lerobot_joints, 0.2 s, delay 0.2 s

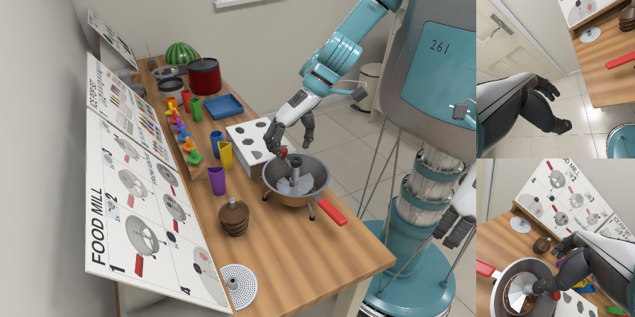R joints 38 17 -45 115 6 -106 56, 468 -104 988, 0 0 -100, 98 -17 0, 57, tips 15 10 124, 24 82 126, 6 84 125. L joints 19 34 -29 139 22 -115 65, 344 205 969, -21 -12 -97, -91 -33 24, 56, tips 15 -10 124, 24 -81 126, 6 -81 125. Torso joints 383. Base. Camera 799 338 1404, -31 -71 -63, -89 45 -8
{"right_j1.pos": 38.2, "right_j2.pos": 16.7, "right_j3.pos": -45.1, "right_j4.pos": 115.4, "right_j5.pos": 5.9, "right_j6.pos": -105.8, "right_j7.pos": 55.9, "right_grip.pos": 60, "right_thumb_x.pos": 15.3, "right_thumb_y.pos": 10.4, "right_thumb_z.pos": 124.4, "right_index_x.pos": 23.9, "right_index_y.pos": 81.7, "right_index_z.pos": 125.7, "right_middle_x.pos": 6.1, "right_middle_y.pos": 83.7, "right_middle_z.pos": 125.4, "left_j1.pos": 18.7, "left_j2.pos": 33.6, "left_j3.pos": -29.1, "left_j4.pos": 138.8, "left_j5.pos": 21.6, "left_j6.pos": -115.4, "left_j7.pos": 65.5, "left_grip.pos": 58, "left_thumb_x.pos": 15.3, "left_thumb_y.pos": -10.4, "left_thumb_z.pos": 124.4, "left_index_x.pos": 23.9, "left_index_y.pos": -81.4, "left_index_z.pos": 125.7, "left_middle_x.pos": 6.0, "left_middle_y.pos": -81.3, "left_middle_z.pos": 125.3, "t1.pos": 382.7, "forward.pos": 0.0, "left.pos": 0.0, "turn_left.pos": 0.0}

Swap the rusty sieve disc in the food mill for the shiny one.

{"right_j1.pos": 31.9, "right_j2.pos": 19.6, "right_j3.pos": -46.5, "right_j4.pos": 120.1, "right_j5.pos": 1.2, "right_j6.pos": -106.3, "right_j7.pos": 61.0, "right_grip.pos": 53, "right_thumb_x.pos": 15.3, "right_thumb_y.pos": 13.1, "right_thumb_z.pos": 124.4, "right_index_x.pos": 23.9, "right_index_y.pos": 79.8, "right_index_z.pos": 125.7, "right_middle_x.pos": 6.1, "right_middle_y.pos": 80.2, "right_middle_z.pos": 125.4, "left_j1.pos": 25.4, "left_j2.pos": 33.1, "left_j3.pos": -42.4, "left_j4.pos": 127.4, "left_j5.pos": 25.0, "left_j6.pos": -92.7, "left_j7.pos": 75.8, "left_grip.pos": 54, "left_thumb_x.pos": 15.3, "left_thumb_y.pos": -12.7, "left_thumb_z.pos": 124.4, "left_index_x.pos": 23.8, "left_index_y.pos": -78.5, "left_index_z.pos": 125.6, "left_middle_x.pos": 6.0, "left_middle_y.pos": -78.6, "left_middle_z.pos": 125.3, "t1.pos": 381.9, "forward.pos": 0.0, "left.pos": 0.1, "turn_left.pos": 0.0}
